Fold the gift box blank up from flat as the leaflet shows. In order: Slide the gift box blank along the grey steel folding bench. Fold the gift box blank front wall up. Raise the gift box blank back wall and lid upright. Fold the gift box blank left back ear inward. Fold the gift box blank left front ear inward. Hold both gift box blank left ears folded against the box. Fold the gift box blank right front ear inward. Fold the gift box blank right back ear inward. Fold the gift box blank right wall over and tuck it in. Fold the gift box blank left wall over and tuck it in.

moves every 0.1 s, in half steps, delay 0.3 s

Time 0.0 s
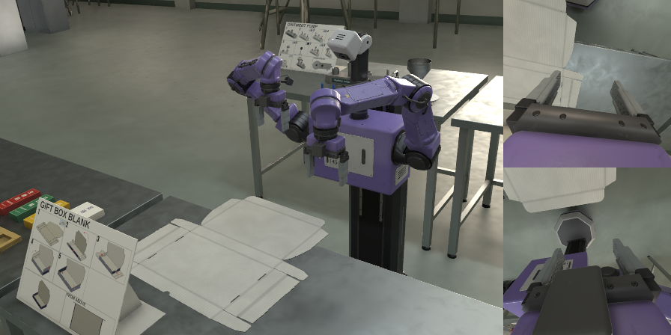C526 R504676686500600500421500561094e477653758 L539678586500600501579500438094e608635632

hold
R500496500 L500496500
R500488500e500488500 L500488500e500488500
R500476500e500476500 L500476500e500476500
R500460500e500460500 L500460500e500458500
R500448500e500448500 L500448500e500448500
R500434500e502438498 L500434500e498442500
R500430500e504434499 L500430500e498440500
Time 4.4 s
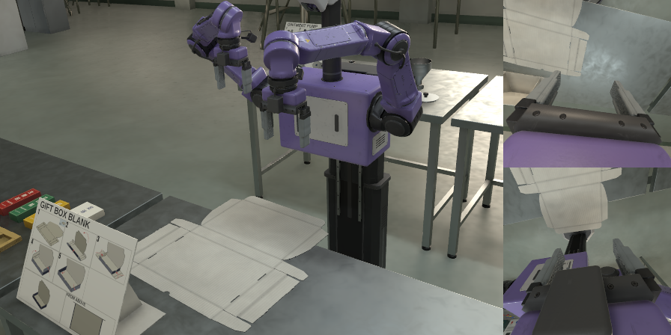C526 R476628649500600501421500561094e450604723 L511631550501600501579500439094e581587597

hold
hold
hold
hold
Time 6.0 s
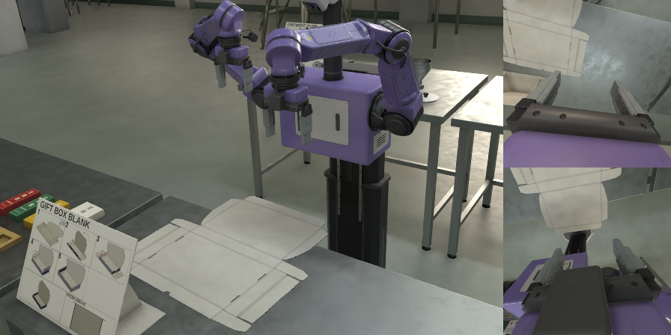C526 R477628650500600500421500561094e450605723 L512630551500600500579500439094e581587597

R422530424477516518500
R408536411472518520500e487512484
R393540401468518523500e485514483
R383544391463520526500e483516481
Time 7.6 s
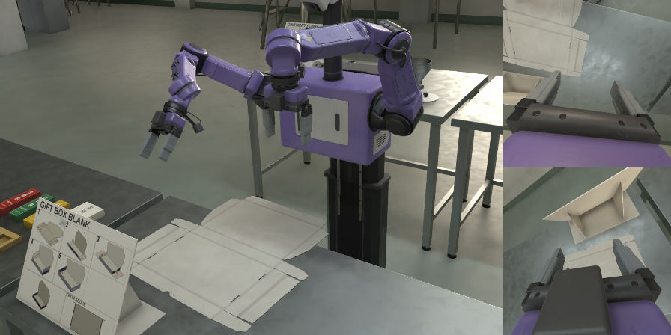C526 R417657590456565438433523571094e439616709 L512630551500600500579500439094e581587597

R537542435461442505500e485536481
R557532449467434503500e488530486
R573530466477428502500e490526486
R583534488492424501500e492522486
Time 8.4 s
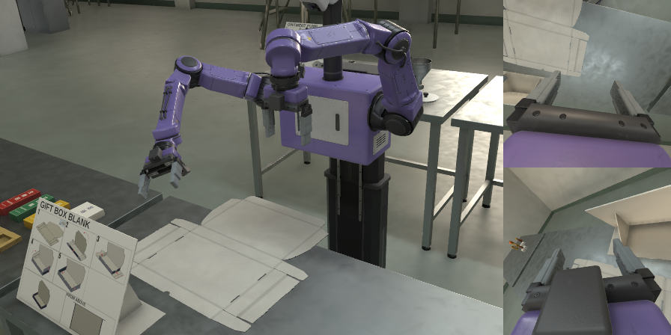C526 R425671571502533406407536511094e434626703 L512630551500600501579500439094e581587597

R515610588562452515500e498506486
R491612600568462518500e498506486
R472608607572472520500e498504486
R455598608571482524500e500502488
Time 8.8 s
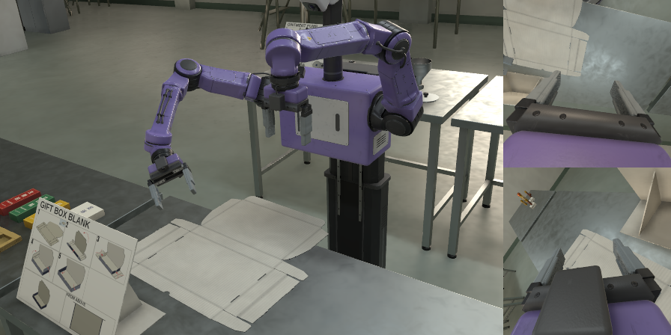C526 R434684579532551420407534484094e434628701 L512630551500600501579500439094e581587597

R444584604567488526500e500504488
R438570599560494527500e500504490
R438554589554498526500e500504490
R442540577547500524500e499502492
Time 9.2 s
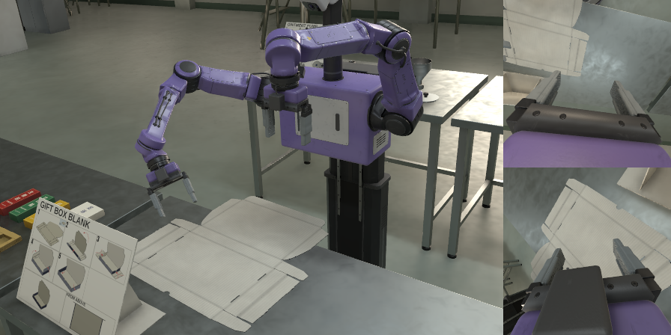C526 R430700595535579449406530481094e433629699 L512630551500600501579500439094e581587597

R449528562537502521500e499502492
R459518548528502517500e499502494
R474512532518502511500
R487506518
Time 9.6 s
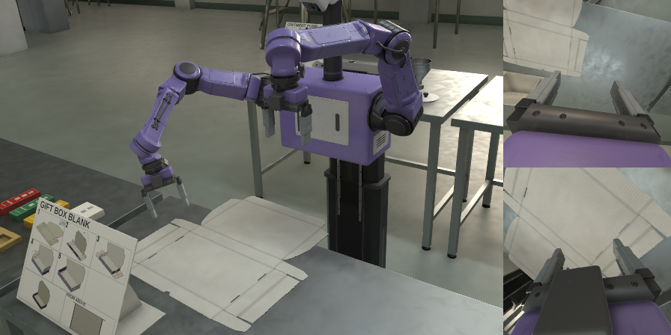C526 R421709609525593474403522487094e433630698 L512630551500600501579500439094e581587597

hold
hold
hold
R501510494500500500487 L487524502502500502490
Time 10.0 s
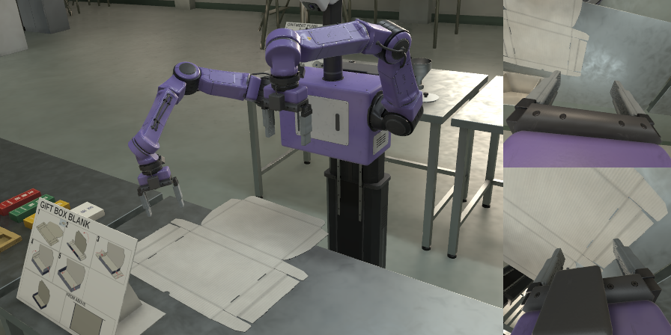C526 R416711614519597484402517490094e433630697 L512630551500600501579500439094e581587597

R504524489500500500465 L473554504505502507472
R507544481 L454594506509502510500
R511558473500500500472 L438622508512502514480
R514568468 L427644510513502516500
R514572466500500500479 L419658511515504519482
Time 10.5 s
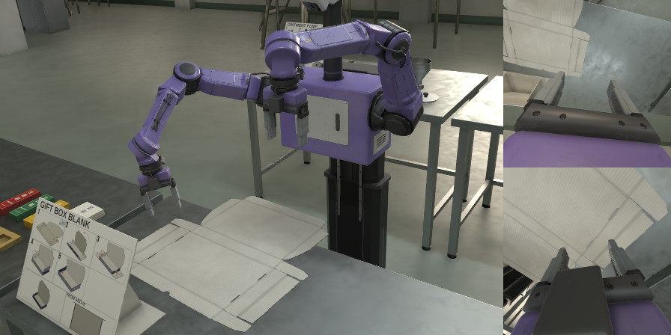C526 R416712614518597484402517490062e433630696 L511633551499600501579501439066e581587597

R514572466 L419664513515504519500
R513568470500500500488 L419668513513504520485
R513558474 L421668513513502518500
R510548479 L422670515511502518494
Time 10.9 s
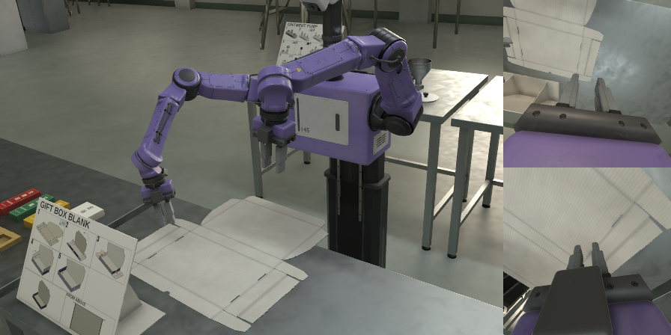C526 R418722609519597484402517490012e433634690 L501653553492599508578512438028e577591592

R507530485 L426672518509502516500
R503516492 L430674518508502514495
L435676521
L441676522503500507500
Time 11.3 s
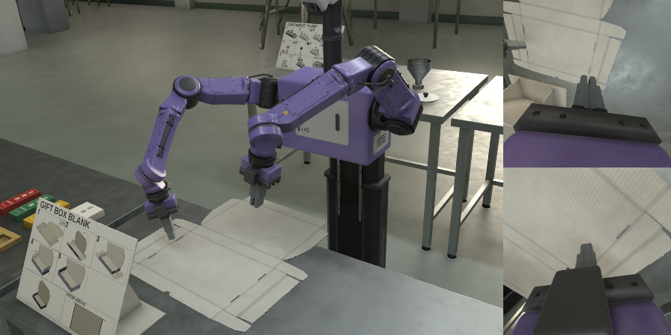C526 R420731605519597485402517490000e434638683 L488679555483597516575523438003e569601584

L449670524501500504500
L456660523
L462638520
L471612517
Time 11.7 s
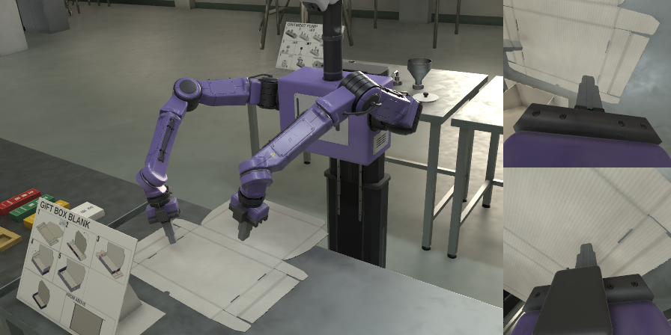C526 R421733604519597484402517490000e434639682 L478706558478596520573530439000e558616579

L480572511
L489538506
L496514501
hold
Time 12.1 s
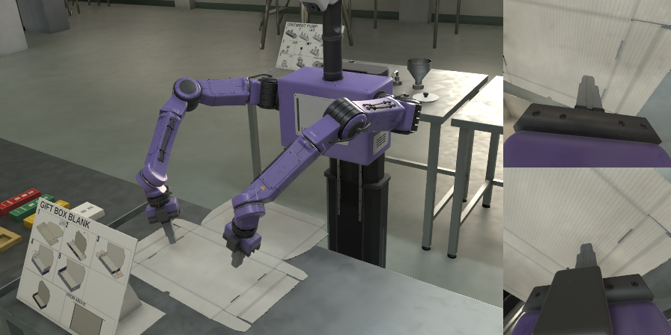C526 R421733604519597484402517490000e434639682 L471729561477595520573531439000e550632579

hold
hold
Le510506488
Le518514477
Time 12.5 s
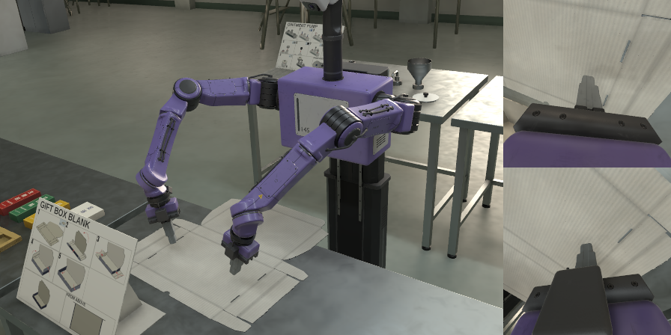C526 R421733604519597484402517490000e434639682 L470734562477595520573531439000e548636579

Le530524465
Le535530461
Le535536461
Le537540464
Le534544467
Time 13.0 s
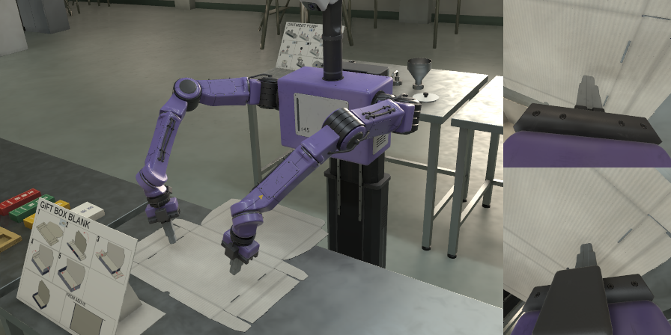C526 R421733604519597484402517490000e434639682 L470734562477595520573531439000e550638577

Le533546471
Le526546476
hold
hold
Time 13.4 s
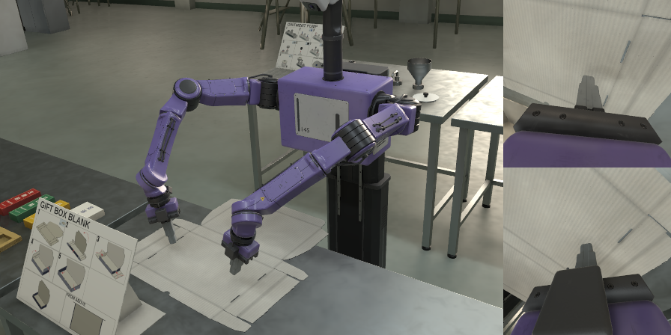C526 R421733604519597484402517490000e434639682 L470734562477595520573531439000e555644571

hold
hold
hold
R502518500e498516500 L502518502
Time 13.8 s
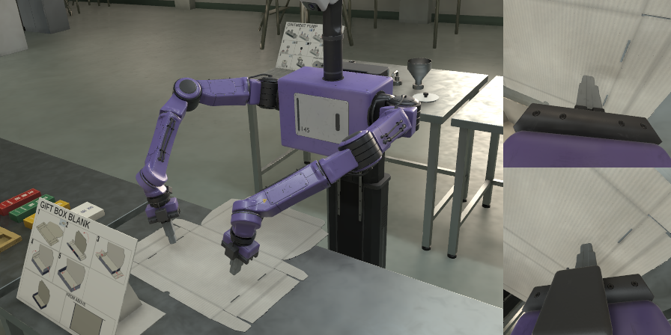C526 R421733604519597484402517490000e434639682 L470734562477595520573531439000e559649568

R504536503 L504536503
R504548503 L506548503
R502548502 L502546500
R500540500 L502540500
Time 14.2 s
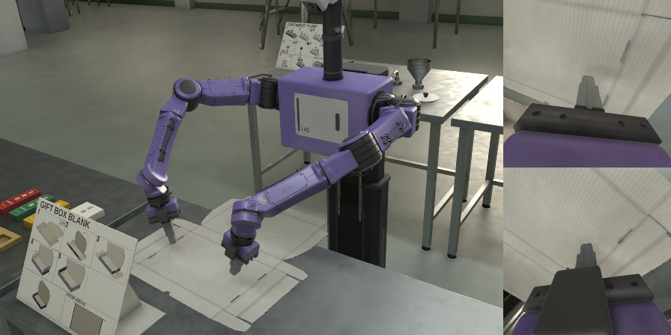C526 R421734604519597484402517490000e434640682 L470735562477595520573531439000e559650568

R500532500 L502532500
R500520500 L502522500
hold
L500510500500500500500
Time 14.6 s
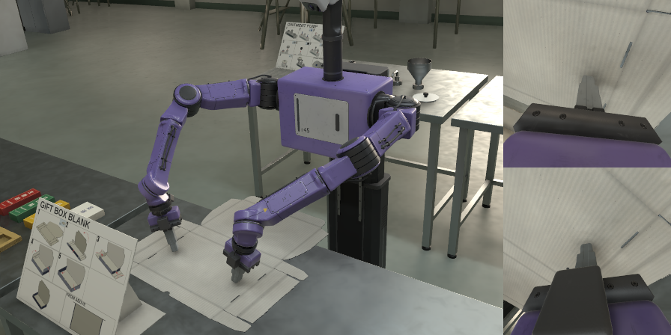C526 R421742604519597485402517490000e434644681 L471742562477595520573531439000e558654569

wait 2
R512510502 L510510502
R524510504 L524512504
R540512505 L541512507500498498500
R556512507500498498500 L557512510
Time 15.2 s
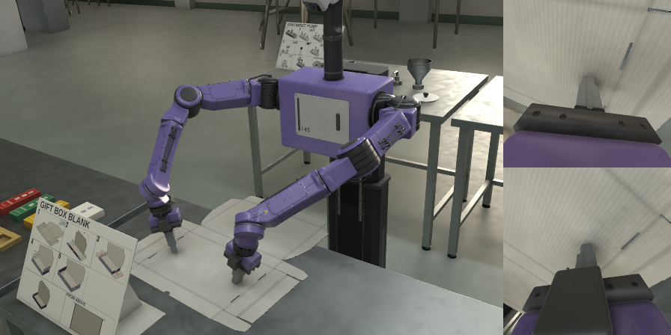C526 R421742604518597484402517490000e434645680 L471743562476595520572531438000e557655569

R566512507500496498500 L569514514e554474467
R570512508 L573512514502498498500
R572512508502496498500 L574512517502496498500
R572512508e502486500 L576512517
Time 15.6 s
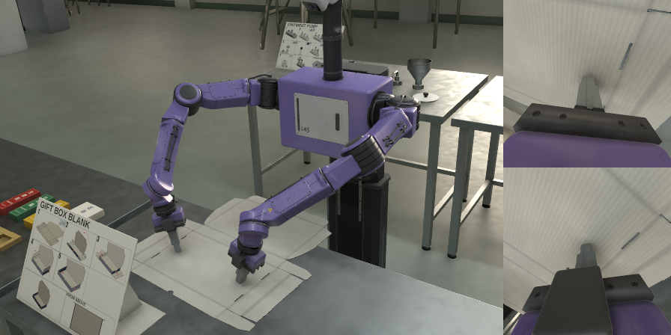C526 R425742605518597484402516490000e434643681 L475743563476595519573531439000e561652566

R573512510502496498500 L576512517
R576512509500496498500 L578512517502498498500
R573512510500496498500 L576512517500498498500
R575512511 L578512517
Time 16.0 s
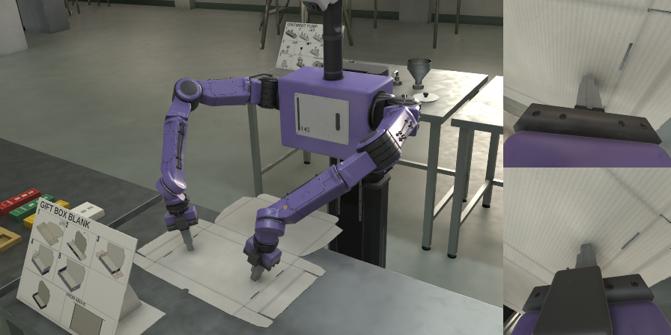C526 R436742606518597485402516488000e435639681 L487743565475595519574531441000e573645561

R575512511501496496500 L578512517503498496500e555478487
R573512510501496496500 L576512517503498496500e553482489
R571512510 L574512517503498496500e550484490
R567512509500496498500 L568512516500498498500e544484493
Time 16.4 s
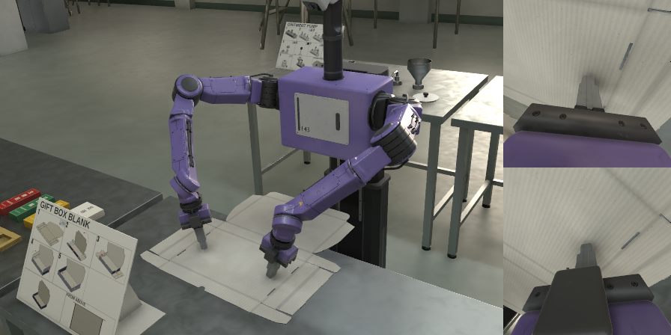C526 R445742607518597485402516487000e435636680 L497743567474595518575532441000e579641559

R559512508 L560512514500498498500
R548512506 L549512512502498498500
R534512504 L533512508
L519512505
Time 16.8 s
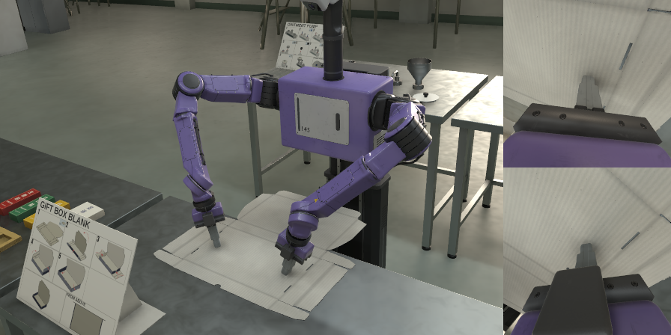C526 R455742609518597485402516485000e437633678 L508743569474595518576531443000e587638557

R512512502
hold
hold
R504502501 L502504502
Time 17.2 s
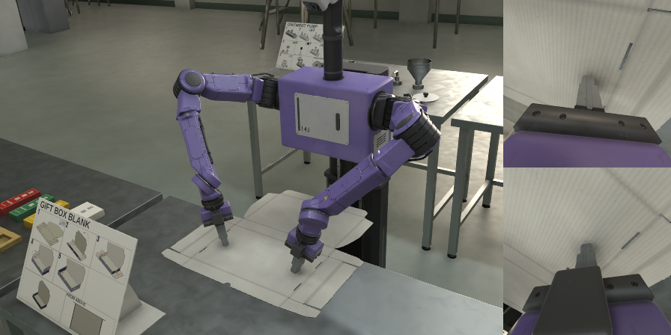C526 R461742609518597485402516484000e438631677 L513743571474595518576532443000e591636557

R502492500 L498492500
R500472500 L498472500
R499450494500496498517e498480522 L494452501
R498434473501484504500e505478505 L474430508503500505500
